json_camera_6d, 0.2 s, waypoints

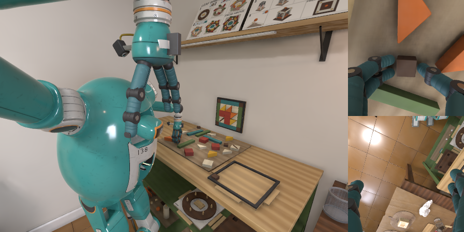R -33 -3 304, 0 96 29, 39 -26 88, 126, tips 0 -75 146, 12 74 147, -12 74 147. L 27 173 1195, 0 96 28, 45 -25 86, 33, tips 0 26 145, 12 -25 146, -12 -25 147. Base. Camera 534, 0 -96 -28
{"right": {"position": [-0.033, -0.003, 0.304], "rotation": [-0.919, -0.111, 0.379, 0.395, -0.263, 0.880], "gripper": 0.126, "thumb": [0.000, -0.075, 0.146], "index": [0.012, 0.074, 0.147], "middle": [-0.012, 0.074, 0.147]}, "left": {"position": [0.027, 0.173, 1.195], "rotation": [-0.894, -0.126, 0.431, 0.449, -0.252, 0.857], "gripper": 0.033, "thumb": [0.000, 0.026, 0.145], "index": [0.012, -0.025, 0.146], "middle": [-0.012, -0.025, 0.147]}, "base": [0.000, 0.000, 0.000]}

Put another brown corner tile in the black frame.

{"right": {"position": [-0.033, -0.003, 0.304], "rotation": [-0.919, -0.111, 0.379, 0.395, -0.263, 0.880], "gripper": 0.126, "thumb": [0.000, -0.075, 0.146], "index": [0.012, 0.074, 0.147], "middle": [-0.012, 0.074, 0.147]}, "left": {"position": [0.027, 0.173, 1.195], "rotation": [-0.894, -0.126, 0.431, 0.449, -0.252, 0.857], "gripper": 0.031, "thumb": [0.000, 0.024, 0.145], "index": [0.012, -0.023, 0.147], "middle": [-0.012, -0.022, 0.146]}, "base": [0.000, 0.000, 0.000]}
